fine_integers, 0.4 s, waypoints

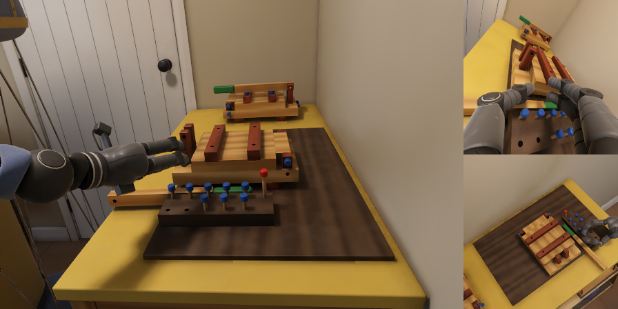R 559 -364 129, 63 71 -31, 75 -45 48, 24, tips 0 -24 177, 15 23 178, -15 23 178. Base. Camera 605 -980 394, 12 91 -40, 98 -17 -8
55931,-36357,12858,-18557,-15333,-17189,2400,0,-2386,17678,1517,2262,17766,-1517,2266,17796,0,0,0

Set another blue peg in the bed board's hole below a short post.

54101,-37382,9640,-22088,-11287,-20161,2428,0,-2407,17686,1517,2278,17773,-1517,2282,17803,-8,-7,-4
